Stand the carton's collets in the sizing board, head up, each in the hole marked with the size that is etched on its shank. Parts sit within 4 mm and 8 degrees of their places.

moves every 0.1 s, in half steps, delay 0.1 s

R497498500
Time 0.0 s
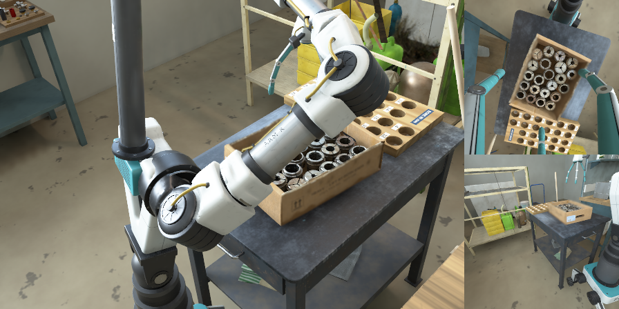C539 R537667524500600500453500588175t500404700i583548700m417548700e544609434

B497500498
B488501495
B476502489
B464504484
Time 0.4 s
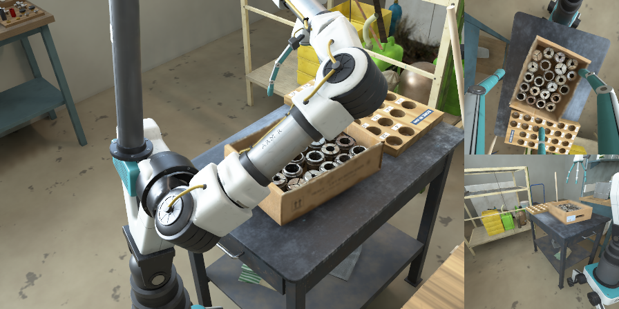C539 R535668520499600500455500589175t500404700i583548700m417548700e539609430

B454505479
R494498502 B445506475
B439507472
B436507471
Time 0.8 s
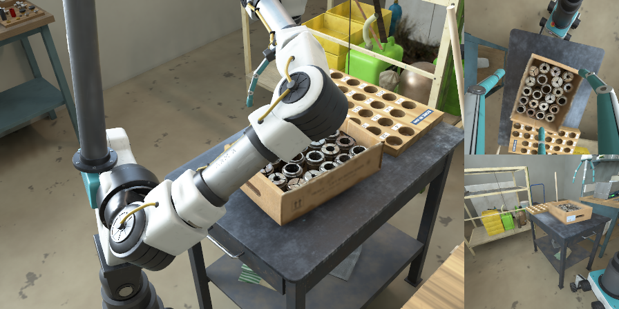C539 R518667504499600500461500592175t500404700i583548700m417548700e516609414

B435507470
B436507471
B439507472
B444506474
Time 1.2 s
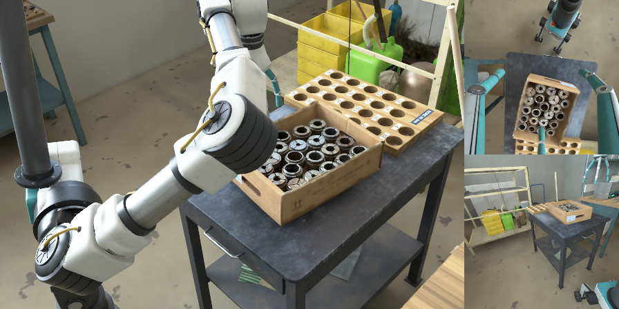C539 R496667487500600500469500595175t500404700i583548700m417548700e487609397

B452505478
B462504483
B473503488
B485502493
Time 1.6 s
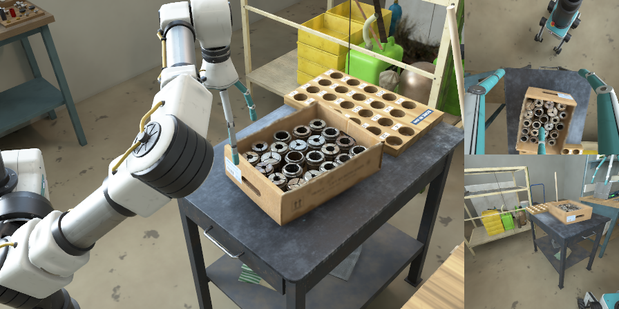C539 R482667477500600500474500597175t500404700i583548700m417548700e468609388

B496502497
B500505498
B500511496
B499519494
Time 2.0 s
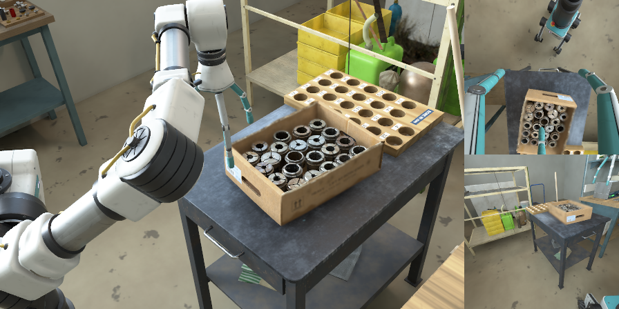C539 R482667477499600500475499597175t500404700i583548700m417548700e466609389

B498527492
B497533490
B497539488
B497544487
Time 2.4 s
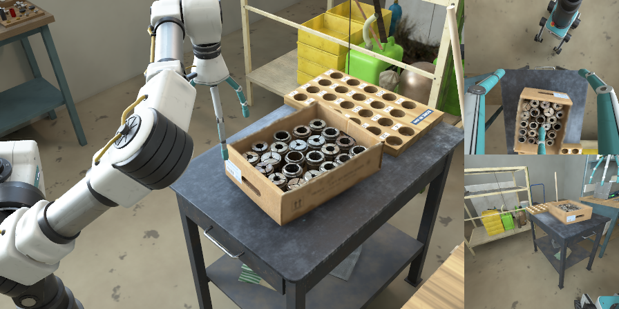C539 R478667487500600500478500598175t500404700i583548700m417548700e460609400

B497549485
B496553483
B496558481
B496562481
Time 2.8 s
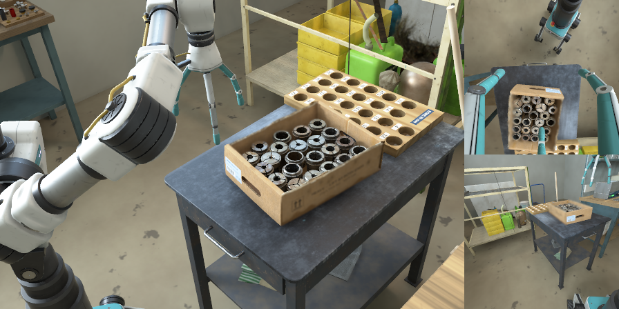C539 R474667503500600500483500599175t500404700i583548700m417548700e451609416

B496566480
B495568479
B495571477
B495572477
